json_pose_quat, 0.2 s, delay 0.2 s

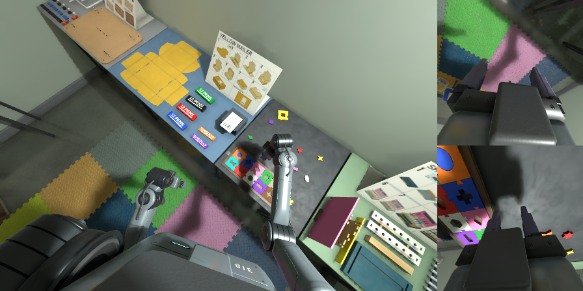R 486 -179 47, 0 1 -100, 91 -42 -1, 45. L 200 250 59, 0 0 -100, 0 -100 0, 94. Base. Camera 210 15 834, 30 9 -95, 29 -96 0
{"right": {"position": [0.486, -0.179, 0.047], "rotation": [0.004, -0.844, -0.536, 0.000], "gripper": 0.045}, "left": {"position": [0.200, 0.250, 0.059], "rotation": [0.000, 1.000, 0.000, 0.000], "gripper": 0.094}, "base": [0.000, 0.000, 0.000]}

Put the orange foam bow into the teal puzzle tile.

{"right": {"position": [0.512, -0.279, 0.046], "rotation": [0.002, -0.823, -0.569, 0.000]}}
